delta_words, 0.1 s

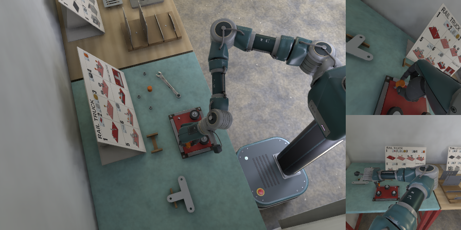R 58 1177 413, -1 100 -1, -100 -1 -9, 8, tips 15 29 124, 16 60 125, 7 44 65, -10 41 58, -21 41 52. Base. Camera 1245, 0 91 42, 100 0 0

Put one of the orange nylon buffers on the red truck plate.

R right 5 down 10 away 3 tipaway 0 close 8t501512496i502489497m500500498r499501499l500500499 B500500500
